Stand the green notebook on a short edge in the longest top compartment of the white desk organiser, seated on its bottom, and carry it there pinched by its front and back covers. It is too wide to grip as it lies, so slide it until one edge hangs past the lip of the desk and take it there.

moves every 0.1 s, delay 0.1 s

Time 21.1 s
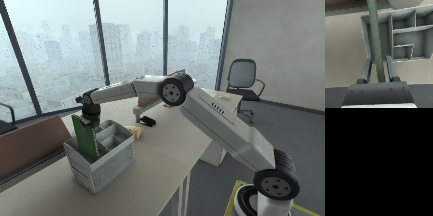C524 R418600409465591524556500583034

R504490497500500500508
R507481495
R511471493500500500511
R514463491
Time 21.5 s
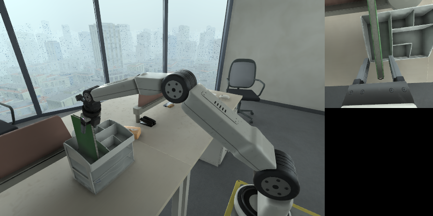C524 R419597408465591524556500583045

R516460490500500500509
R515460490
R514464491500500500503
R510474493
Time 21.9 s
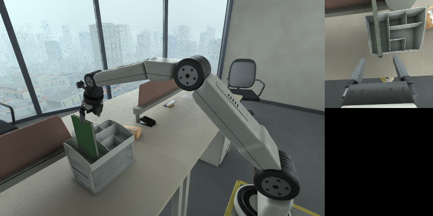C524 R425579403465591524556500583065

R507484496
R503492498
hold
hold
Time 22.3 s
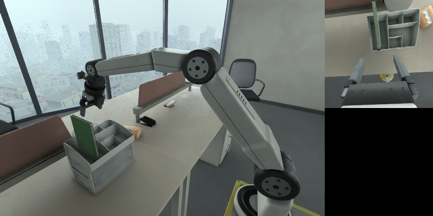C524 R429571401465591524556500583068

hold
hold
hold
hold
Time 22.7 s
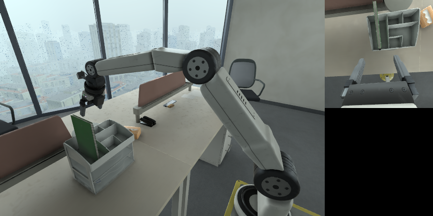C524 R429571401465591524556500583068

hold
hold
hold
hold
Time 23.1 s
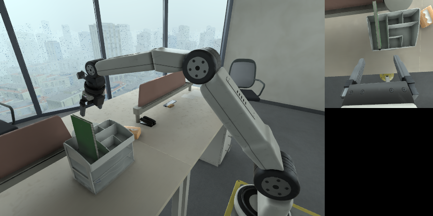C524 R429571401465591524556500583068

hold
hold
hold
hold
